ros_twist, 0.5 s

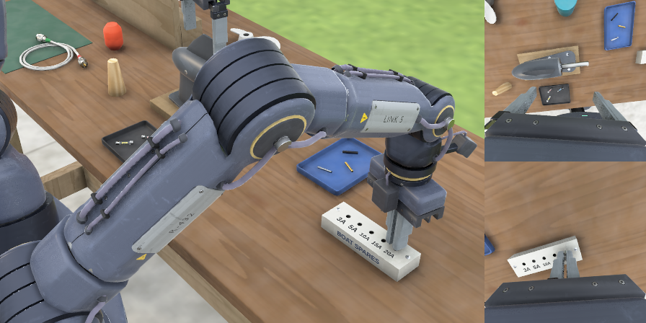R 560 -210 49, 0 0 -100, 0 -100 0, 5. L 448 199 222, 0 0 -100, 0 -100 0, 110. Camera 37 -758 744, 36 71 -60, 89 -46 -2

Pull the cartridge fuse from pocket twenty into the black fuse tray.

right_twist: {linear: {x: 0.000, y: 0.000, z: 0.045}, angular: {x: 0.00, y: 0.00, z: 0.00}}
right_gripper: {position: 0.005}
left_twist: {linear: {x: 0.000, y: 0.000, z: 0.000}, angular: {x: 0.00, y: 0.00, z: 0.00}}
left_gripper: {position: 0.110}
